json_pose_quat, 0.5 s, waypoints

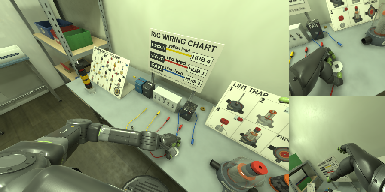R 410 -299 438, 46 89 0, 82 -42 39, 96, tips 15 -12 123, 21 106 124, 4 106 125, -13 107 122, -28 104 102. L 304 -75 11, -19 -43 -88, -92 40 0, 35, tips 15 -13 111, 15 -81 112, 7 -44 75, -10 -40 66, -22 -39 60. Base. Head 17 46. Camera 68 23 631, 67 21 -72, 30 -95 0
{"right": {"position": [0.410, -0.299, 0.438], "rotation": [0.240, -0.518, -0.481, -0.665], "gripper": 0.096, "thumb": [0.015, -0.012, 0.123], "index": [0.021, 0.106, 0.124], "middle": [0.004, 0.106, 0.125], "ring": [-0.013, 0.107, 0.122], "little": [-0.028, 0.104, 0.102]}, "left": {"position": [0.304, -0.075, 0.011], "rotation": [0.203, 0.531, -0.812, 0.132], "gripper": 0.035, "thumb": [0.015, -0.013, 0.111], "index": [0.015, -0.081, 0.112], "middle": [0.007, -0.044, 0.075], "ring": [-0.010, -0.040, 0.066], "little": [-0.022, -0.039, 0.060]}, "base": [0.000, 0.000, 0.000], "head": [0.301, 0.798]}

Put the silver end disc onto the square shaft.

{"right": {"rotation": [0.239, -0.518, -0.482, -0.665]}, "left": {"position": [0.302, -0.074, -0.002], "thumb": [0.015, -0.012, 0.111]}}
